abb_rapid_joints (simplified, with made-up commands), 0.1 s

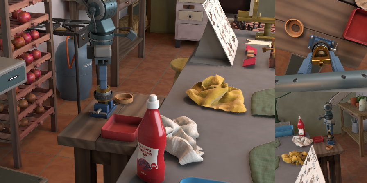R joints -5 34 -10 92 7 54 144, 612 -14 98, 1 0 -100, 48 -88 0, 40. Torso joints 357. Camera 1193 -1162 565, -35 86 -36, 92 38 2
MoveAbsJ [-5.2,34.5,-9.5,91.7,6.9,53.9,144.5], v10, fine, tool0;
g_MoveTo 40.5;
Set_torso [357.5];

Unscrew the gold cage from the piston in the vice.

MoveAbsJ [-5.6,34.5,-9.7,91.9,6.4,53.9,144.5], v20, fine, tool0;
g_MoveTo 0.0;
